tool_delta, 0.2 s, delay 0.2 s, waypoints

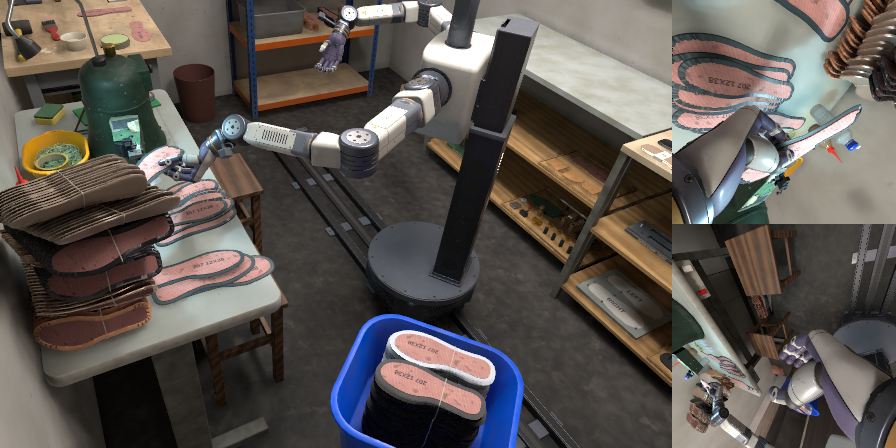R -13 785 1851, -38 -2 -93, -14 99 4, 47, tips 15 16 124, 21 78 126, 4 77 125, -12 78 122, -28 80 109. L -401 787 1111, -100 -3 -7, 2 -99 15, 0, tips 15 -37 124, 21 -51 126, 4 -51 123, -13 -48 122, -28 -49 109. Base. Camera 1706, 4 65 76, 100 -6 0

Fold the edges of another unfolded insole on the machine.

R500500500500500500501t500500500i500500500m500500500r500500500l500500500 L517494509501508500500t501485495i499512495m500502499r501503498l500499500 B500500500
